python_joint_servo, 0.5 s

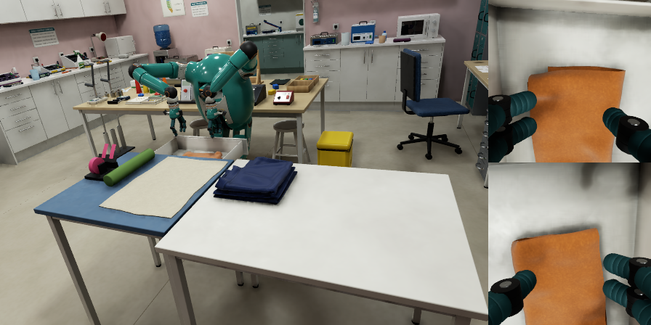R joints 112 54 -98 114 -87 67 82, 423 -94 854, -1 1 -100, -100 0 1, 53, tips 0 -35 146, 12 35 147, -12 35 147. L joints 131 56 -125 117 -78 48 75, 425 150 856, 1 0 -100, 100 1 1, 52, tips 0 35 146, 12 -34 146, -12 -34 146. Torso joints 437. Base. Camera 2002 1043 1476, -83 -38 -41, -38 92 -10
right.servo_j([1.951, 0.934, -1.709, 1.983, -1.512, 1.164, 1.428])
right.gripper.move(0.053)
right.move_thumb(0.000, -0.035, 0.146)
right.move_index(0.012, 0.035, 0.147)
right.move_middle(-0.012, 0.035, 0.147)
left.servo_j([2.280, 0.980, -2.183, 2.046, -1.370, 0.842, 1.312])
left.gripper.move(0.052)
left.move_thumb(0.000, 0.035, 0.146)
left.move_index(0.012, -0.034, 0.146)
left.move_middle(-0.012, -0.034, 0.146)
torso.move(0.437)
base.move(0.000, 0.000, 0.000)

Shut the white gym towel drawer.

right.servo_j([1.948, 0.932, -1.705, 2.004, -1.529, 1.172, 1.293])
right.gripper.move(0.045)
right.move_thumb(0.000, -0.031, 0.146)
right.move_index(0.012, 0.031, 0.147)
right.move_middle(-0.012, 0.031, 0.147)
left.servo_j([2.295, 1.028, -2.198, 2.091, -1.386, 0.847, 1.311])
left.gripper.move(0.062)
left.move_thumb(0.000, 0.041, 0.146)
left.move_index(0.012, -0.039, 0.146)
left.move_middle(-0.012, -0.039, 0.146)
